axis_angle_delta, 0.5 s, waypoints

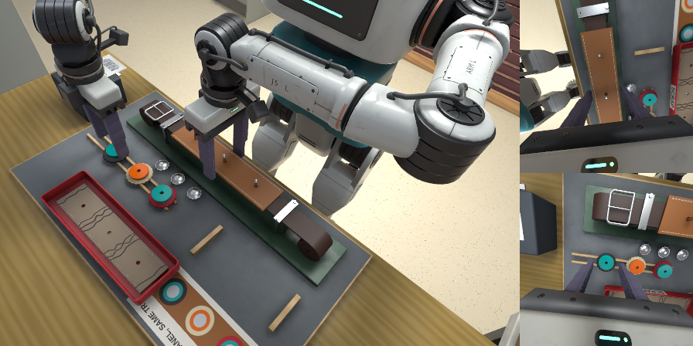R 512 -214 59, 0 0 -100, 3 100 0, 60. L 400 2 76, 0 0 -100, 100 -3 0, 68. Base. Camera 703 304 602, -50 -35 -79, -65 76 7

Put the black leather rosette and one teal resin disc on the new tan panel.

left position: 0.0 0.0 1.6; rotation: 0.91 -0.39 -0.14 0.3; gripper: 7.4
base: 0.0 0.0 0.0
